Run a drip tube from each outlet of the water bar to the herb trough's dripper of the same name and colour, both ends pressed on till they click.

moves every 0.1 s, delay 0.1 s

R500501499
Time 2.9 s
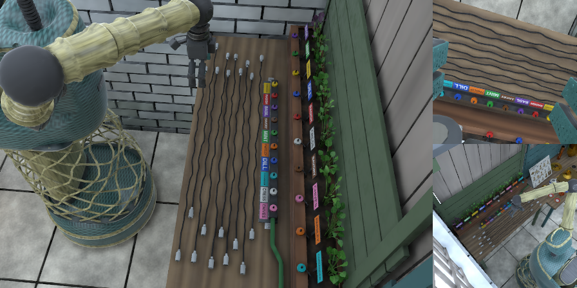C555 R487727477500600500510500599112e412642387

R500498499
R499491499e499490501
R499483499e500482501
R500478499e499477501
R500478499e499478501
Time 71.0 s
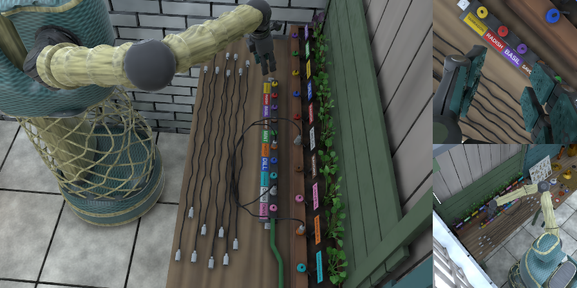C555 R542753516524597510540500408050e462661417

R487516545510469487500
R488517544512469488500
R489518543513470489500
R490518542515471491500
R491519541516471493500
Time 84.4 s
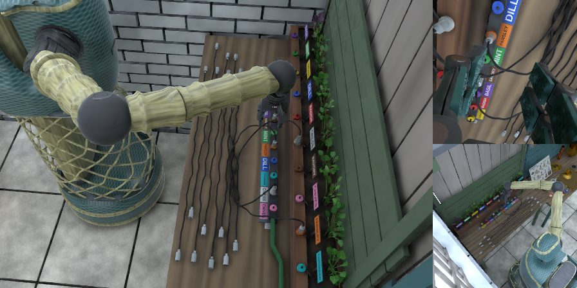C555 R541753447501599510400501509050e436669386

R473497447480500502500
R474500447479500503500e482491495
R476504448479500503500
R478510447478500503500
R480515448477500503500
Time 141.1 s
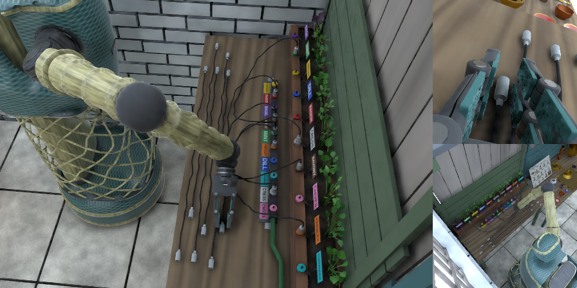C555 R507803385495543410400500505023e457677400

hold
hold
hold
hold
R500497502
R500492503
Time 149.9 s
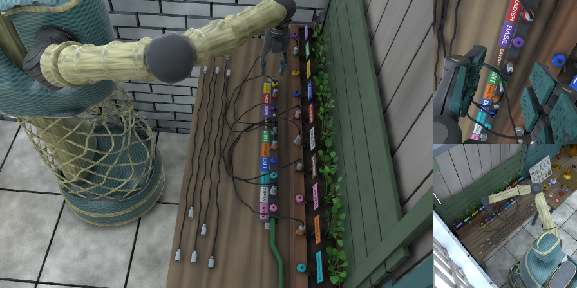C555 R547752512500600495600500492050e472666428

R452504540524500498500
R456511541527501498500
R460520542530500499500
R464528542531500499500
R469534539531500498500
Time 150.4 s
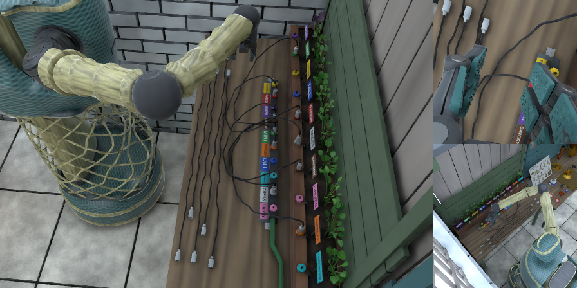C555 R521759536504589546600500492050e465682405

R474538536531500498500
R480543529530500498500e500565477
R487547521527500498500e499563481
R494542513521500498500e499561487
R497537509517500499500e496564487
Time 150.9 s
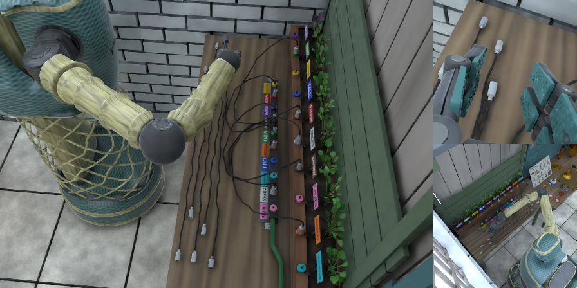C555 R513779549506559581600500493050e465706397

R499530506513501499500
R499523504510501499500
R499515503506500499500
hold
R499502501501501500500
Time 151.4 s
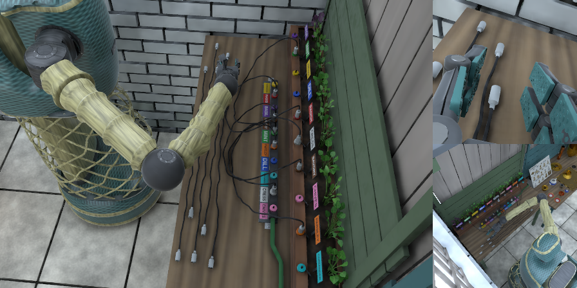C555 R513791551507543590600500493050e463734393

hold
hold
hold
R499501502
hold
R499501502
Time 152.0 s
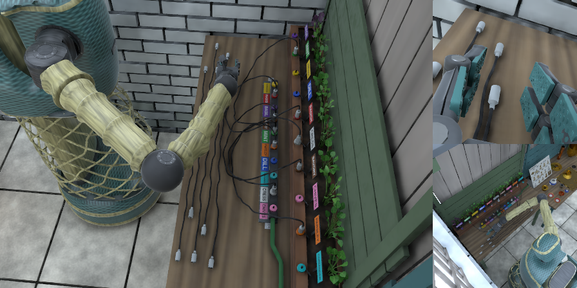C555 R513791551507542590600500492050e463735393

hold
hold
R499506503499500500473
R500512506
R501518509499499500500
R500521510
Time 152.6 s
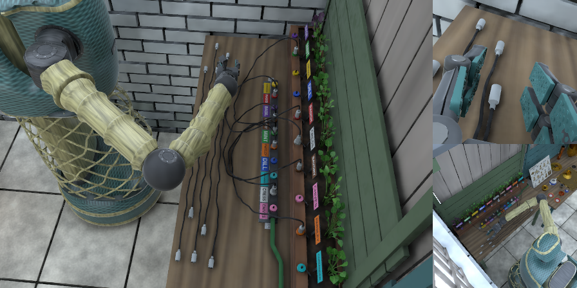C555 R513794552507543590600500492050e464735394

R500519507
R499515504
R499509503
R499506502
hold
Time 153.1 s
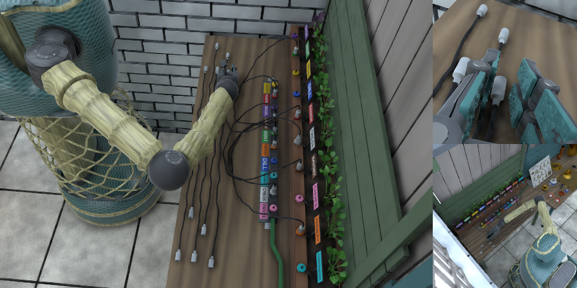C555 R513802555506543590600500493023e466742397

hold
R499503501499500499477
hold
hold
R501502501500500500500
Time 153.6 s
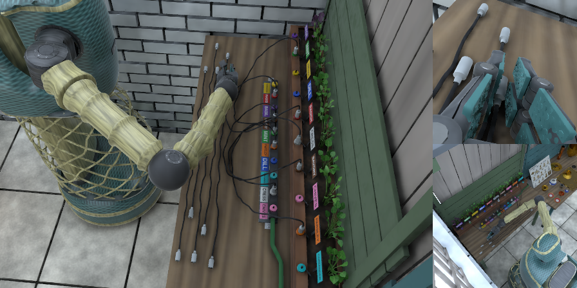C555 R513803555506543590600500493013e466742397

hold
hold
R500498500
R500493499
R500484497
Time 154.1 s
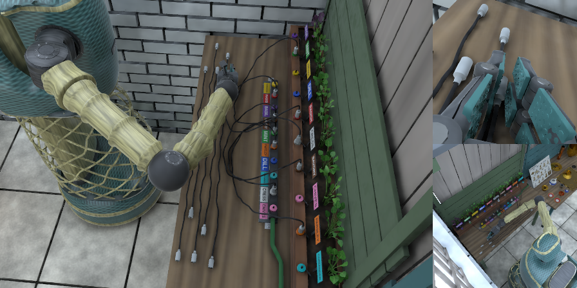C555 R513802555506543590600500493012e466741397

R499476495499501500500
R498470490496504500500e495463491
R498468486493507501500
R497470487491507502500e495441496
R497476489491507502500e495445501
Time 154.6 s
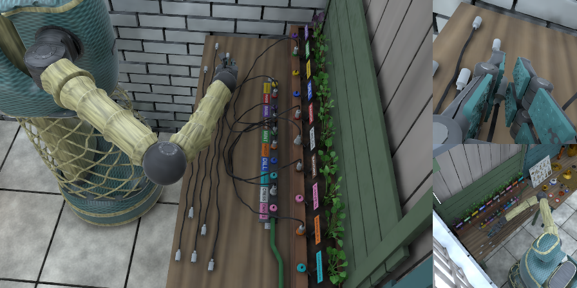C555 R513789550511547587599500487012e465723394

R498481489491507502500e495447505
R499482489491507502500e493453504
R498481488490508502500e490463501
R498474481487512504500e483469493
R498465474482516507500e479461494
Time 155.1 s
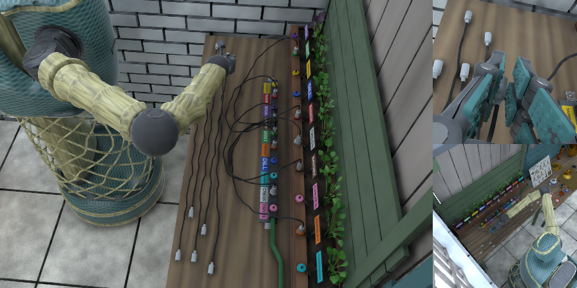C555 R512776541522564574596500471012e459691395

R499461469480519509500e479452502
R501463468480521510500
R504470466482522511500
R507477463484524512500
R510484461487525512500
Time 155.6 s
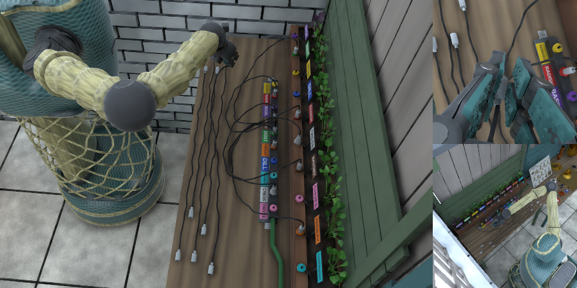C555 R514758525530586542581500441012e450670397

R512489460489526512500
R513492458490527513500
R513493457491527514500
R513493457493526515500
R514493457495526515500
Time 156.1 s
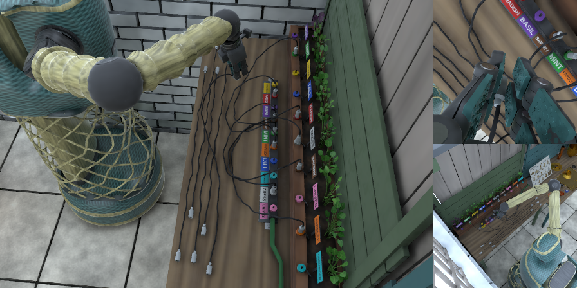C555 R522751499519598508538501408012e445658401

R514495455496526515500
R514495455498527515500
R513497454499527514500e500510492
R513499453500527512500
R513502452502528510500
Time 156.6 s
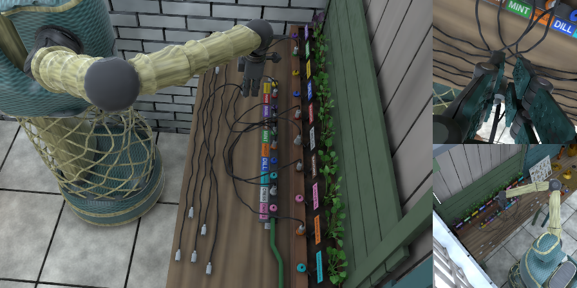C555 R530748473494600501488500401012e443660398

R513504453502529508500
R512504453503529507500
R511504452503529507500
R510505453504528506500
R511506455505528505500
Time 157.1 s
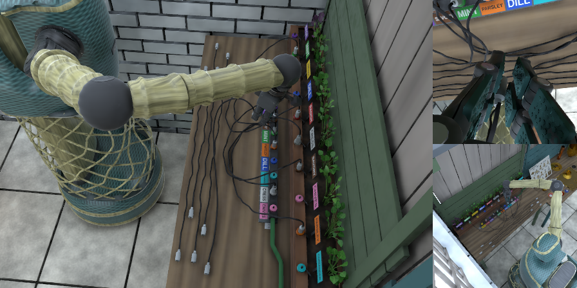C555 R538750446482597515437500422012e439667390

R513512460505528505500
R515520467505528504500
R518530477505527503500
R520537485506525502500
R518541491505524501500
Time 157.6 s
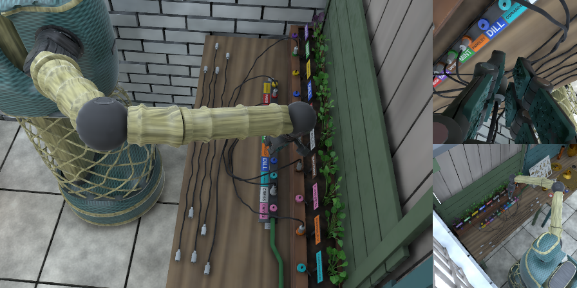C555 R547761427487593534407500464012e440677385

R515541495504524500500
R510535498503521499500
R504527500502518499500
R500519501501513499500
R498511502500507499500
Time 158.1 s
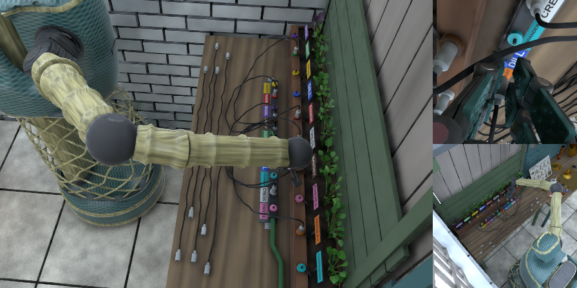C555 R553778424500591542400500501012e441684382

R499505502500503499500
R499501502500501500500
hold
hold
hold
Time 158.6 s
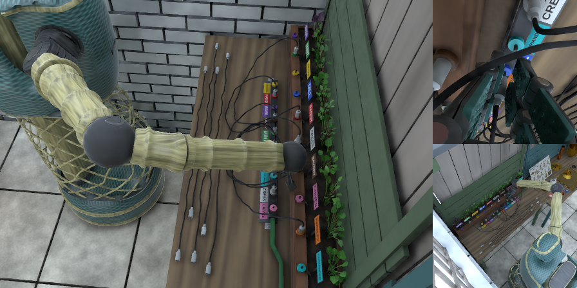C555 R553782425504590543400500508012e440685381

hold
hold
R499499500
hold
R499499501
hold
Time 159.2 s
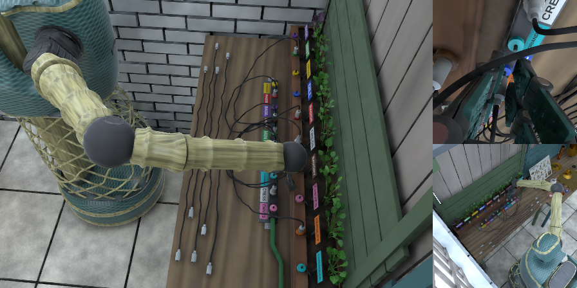C555 R553781425504590543400500508012e440685381

hold
R498505500
R496510499
R495516497
R494520496501500500500
R494520496
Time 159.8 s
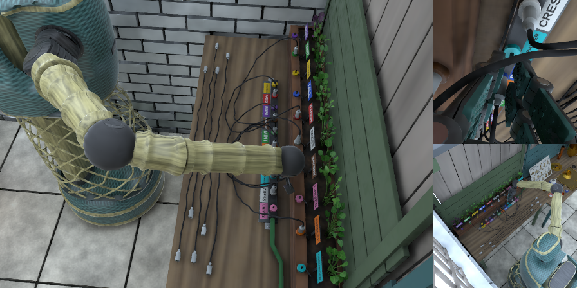C555 R552786423503590543400500508012e440686381

R495516497
R496512499
R498510501
R499510501
R499511501499500500500
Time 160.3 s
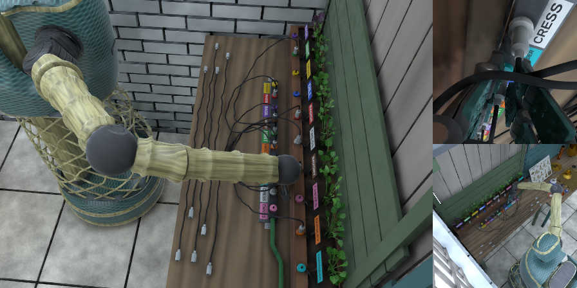C555 R550794422503590543400500508013e440690379

R498514500498500500500
R499516500497501500500
R498519500
R498518500497500501500
hold
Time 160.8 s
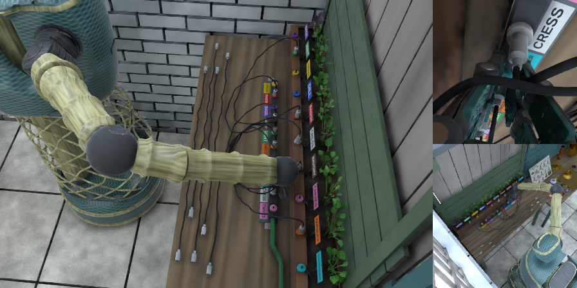C555 R550796422505590543400501508012e441692379

R499516500
R499511501498500501500
R499505501499500501500
R500501501500500501500
R500498501
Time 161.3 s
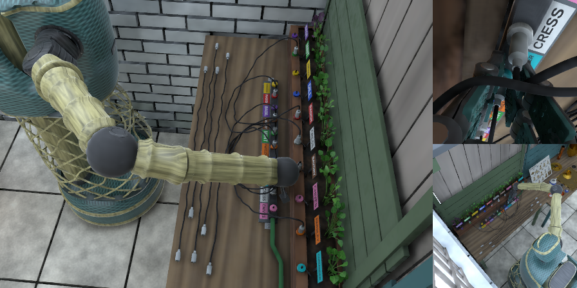C555 R550796422504590544400501508012e440692379

R500497502500501500500
hold
hold
R500499501
R500500501501500500514
hold
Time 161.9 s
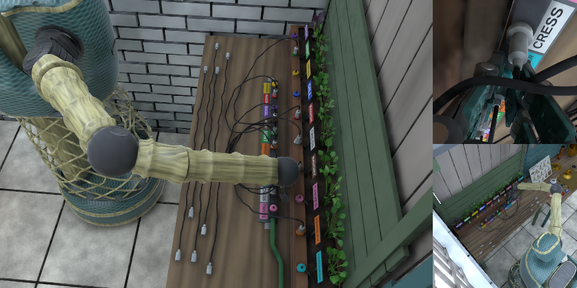C555 R550796422503590543400500508012e441691379

hold
hold
hold
R498496499
R498489496
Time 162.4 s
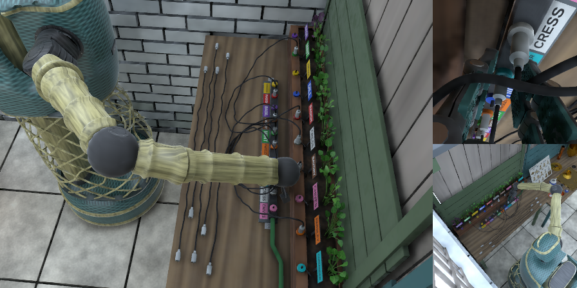C555 R550796422503590544400500508027e440691379

R498479492
R499470488500500500508
R498460484
R498452482500500500513
R497446483
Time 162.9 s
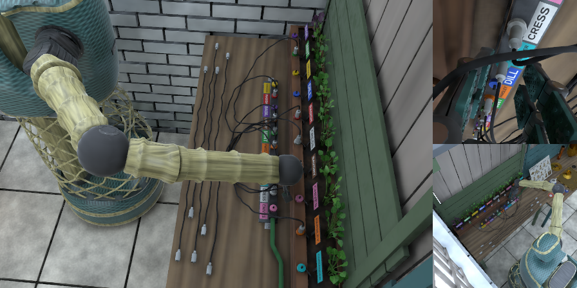C555 R550780415504590544400500508038e433686377

R498442484500500500506
R498438484
R497437484499500500500
R492443482496500501500
R484453481492500501500
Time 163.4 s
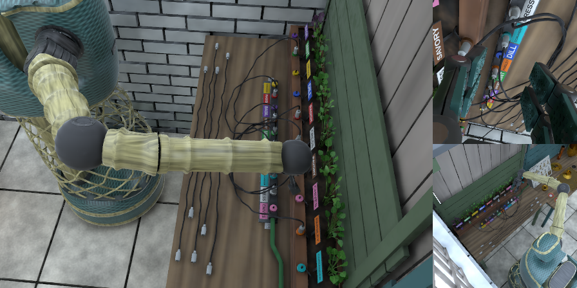C555 R549750406504590544400501508050e427678376

R474469478487500501500
R463484473482500502500
R455499470478501503500
R452509469475501503500
R452515469474500504500
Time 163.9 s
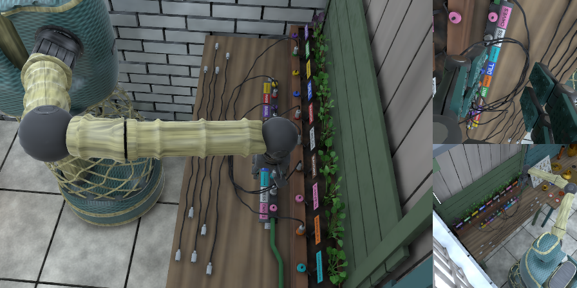C555 R531737390502599514400501510050e407666374

R453519469474500504500
R457525469473501504500
R461531469472501504500
R466537470470500504500
R470542470470500504500
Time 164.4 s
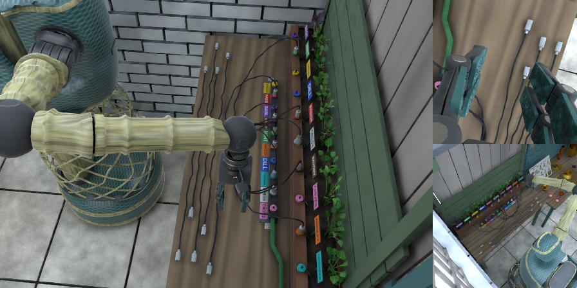C555 R510748374497595470401501511050e396660374

R474545472471500504500
R479547476472500504500
R485547482475500504500
R491546488477500503500
R494543492480500502500
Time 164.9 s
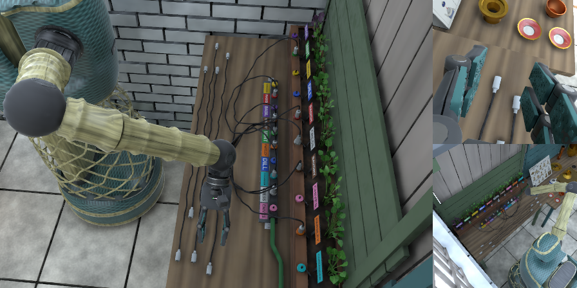C555 R498772359491567427401500512050e412655382

R496541494483499502500
R498532496487499502500
R499521498491500501500
R499510500
R498503501499500500500
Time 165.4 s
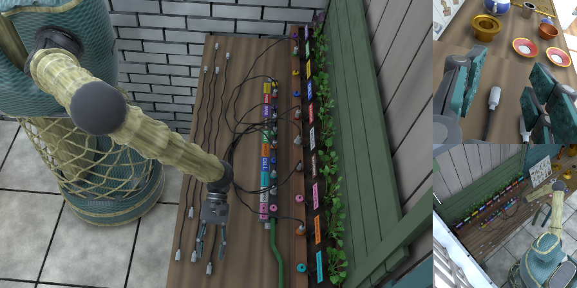C555 R497791355489543410401500512050e438666390

hold
hold
R499505498499500500477
R499511496
R498517494499500500500
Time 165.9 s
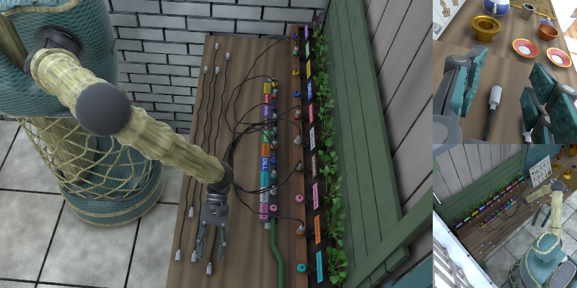C555 R497793355489542410401500512038e440668390

R498521493499500500500
R498519495
R499514497
R498509499
R499505501
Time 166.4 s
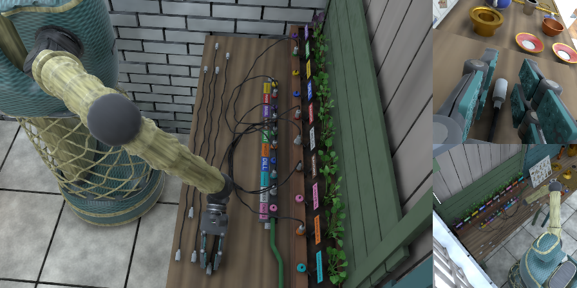C555 R496802352489541409401500512027e443674389

R499503501
hold
hold
R499499501499500500473
hold
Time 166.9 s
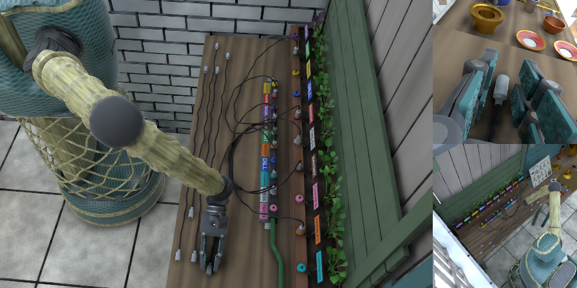C555 R496804351489541409401500512026e444676389

hold
hold
hold
hold
R500495502
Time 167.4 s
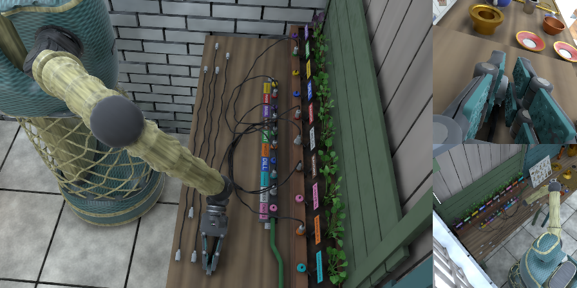C555 R496804352489540409401500512012e444676389

R500490503501500500500
R499481504502499500500
R499473505503499500500
R499466504506496500500
R499463502509493499500e469459505
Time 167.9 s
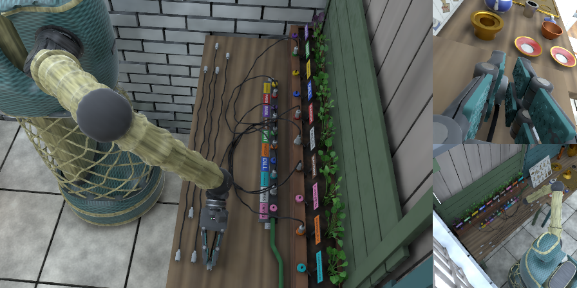C555 R497794353491544411400499510012e439669388

R498462499512490499500e470448517
R499462498514488500500e467448521
R499463497516487501500e464451521
R499462494518485502500e463451526
R499460493520483504500e465453531
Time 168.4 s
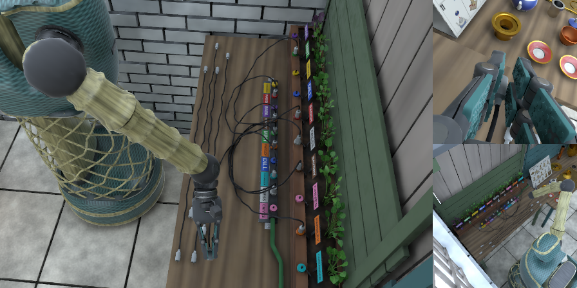C555 R496771351511568428401499484012e415637399

R501463495519483504500e473464528
R504470497515485504500e477481512
R505477496512486504500e467500485
R506483494512484505500e457518463
R507486495512482506500e460527457
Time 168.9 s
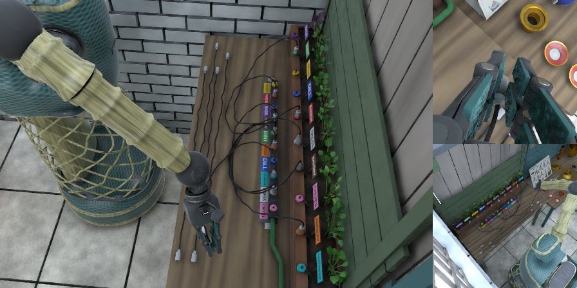C555 R498756348521585452409499458012e401627404

R509488498512480507500e477523469
R513489500511478507500e492521476
R515491501510477508500e496530470
R516491501509475510500e500541464
R517492498509473511500e509546464
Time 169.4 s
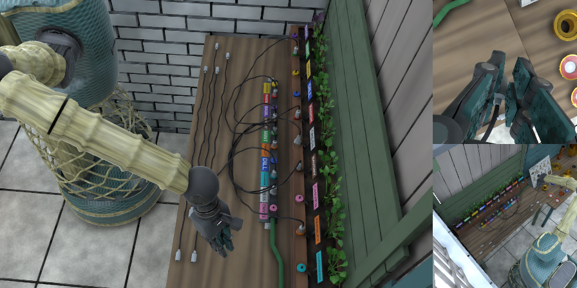C555 R505750346521596480433500426012e388638388

R519494496509473512500e522541473
R519495498507473514500
R520494502505472514500
R523492505503472513500
R527494506502471512500
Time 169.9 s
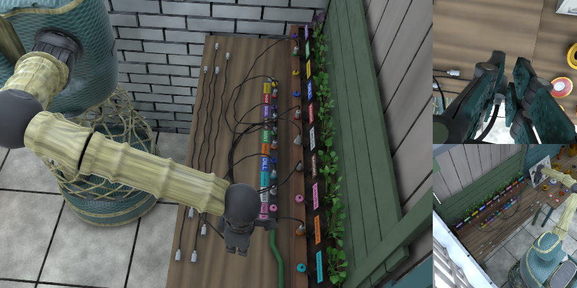C555 R518746344498600501485501401012e405657378

R531497507500471511500
R534500507498471509500e560518517
R536501507498470508500e559520519
R537502506497469507500e556523519
R536504504496470506500e551524519
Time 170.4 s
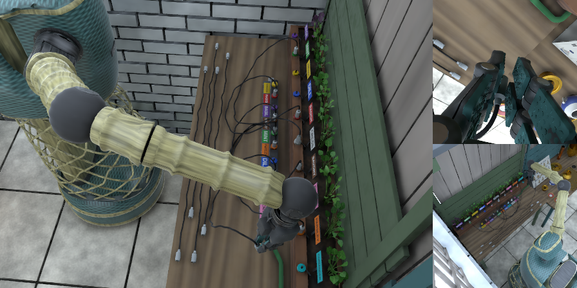C555 R537746347481598493541501409012e434663389

R534506501496470506500e546525519
R532508499495469506500e541523518
R528512495494469505500e532519516
R525516494494470504500e524515513
R520517496494470503500e515511507
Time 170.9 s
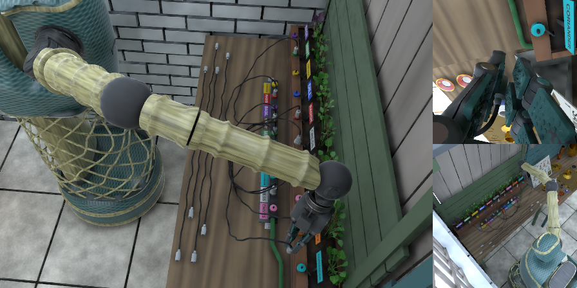C555 R553750348480594474581501441012e450670397

R515518499493471502500
R508519499494474501500
R504520498496478500500
R500517498499484499500
R498512500500490499500
